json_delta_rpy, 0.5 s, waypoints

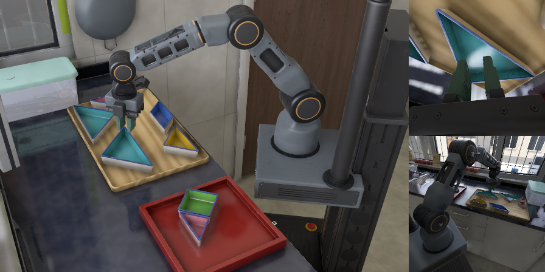R 567 160 97, 4 -1 -100, -99 15 -4, 21. Base. Camera 199 1226 827, 11 -81 -57, -99 -13 1

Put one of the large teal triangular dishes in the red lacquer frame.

{"arm": {"position": {"x": 93.6, "y": -104.0, "z": -20.8}, "rotation": {"roll": -0.6, "pitch": -3.7, "yaw": 0.1}}, "base": {"forward": 0.1, "left": 0.0, "turn_left": 0.0}}
